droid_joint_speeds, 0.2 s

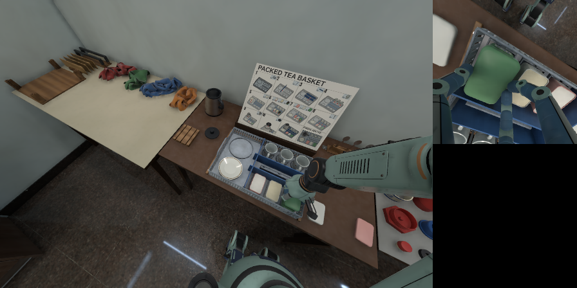R joints -8 14 137 -3 20 -80, 303 47 77, 1 0 -100, -1 100 0, 41, tips 0 -62 149, 8 8 147, -8 8 147. Torso joints 263. Base. Head 28 58. Camera 34 243 698, 47 25 -85, 48 -88 0

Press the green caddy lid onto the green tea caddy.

[0.04, 0.15, 0.07, 0.07, -0.28, -0.10, 0.82, 0.000, 0.000, 0.000, 0.000, 0.000, 0.000, 0.000, 0.000, 0.000, 0.000, 0.000, 0.000, 0.00, 0.00, 0.00]
